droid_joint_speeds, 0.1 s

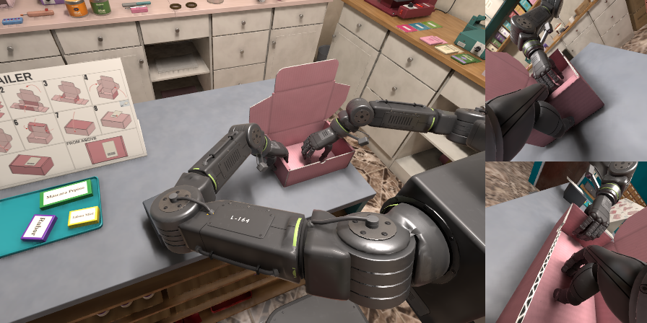R joints 59 39 -76 101 81 -54 -26, 474 -45 15, 0 0 -100, 18 98 0, 31, tips 11 17 104, 18 60 105, 3 61 105, -11 62 102, -24 64 91. L joints 62 49 -79 101 100 -50 -46, 474 101 29, 1 -10 -99, -9 99 -11, 3, tips 14 -34 101, 19 -49 104, 3 -51 104, -10 -53 101, -22 -57 92. Torso joints 736. Base. Camera 3 441 685, 60 -28 -75, -37 -93 5

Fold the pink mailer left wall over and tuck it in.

[0.00, -0.01, 0.00, -0.04, 0.02, 0.00, -0.03, 0.60, 0.000, 0.000, 0.000, 0.000, 0.000, 0.000, 0.000, 0.000, 0.000, 0.000, 0.000, 0.000, 0.000, 0.000, 0.000, 0.00, -0.10, -0.04, -0.11, -0.06, -0.05, 0.00, 0.99, 0.000, 0.000, 0.000, 0.000, 0.000, 0.000, 0.000, 0.000, 0.000, 0.000, 0.000, 0.000, 0.009, 0.009, -0.004, -0.001, 0.000, 0.000, 0.00]
